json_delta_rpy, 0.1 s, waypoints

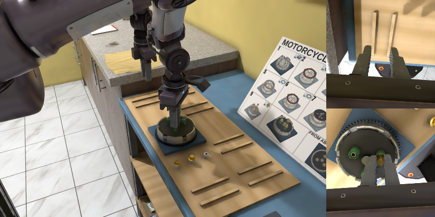R 466 -31 89, 0 0 -100, -73 -68 0, 11. L 480 242 121, 0 0 -100, 0 -100 0, 30. Base. Camera 178 -635 580, 32 77 -55, 91 -40 -4

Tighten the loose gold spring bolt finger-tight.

{"right": {"position": {"x": 0.0, "y": 0.2, "z": -0.1}, "rotation": {"roll": -0.1, "pitch": 0.0, "yaw": -18.2}, "grip": 0.00}, "left": {"position": {"x": -0.1, "y": -0.1, "z": -0.2}, "rotation": {"roll": 0.3, "pitch": -0.1, "yaw": 0.2}}, "base": {"forward": -0.4, "left": 0.3, "turn_left": 0.0}}
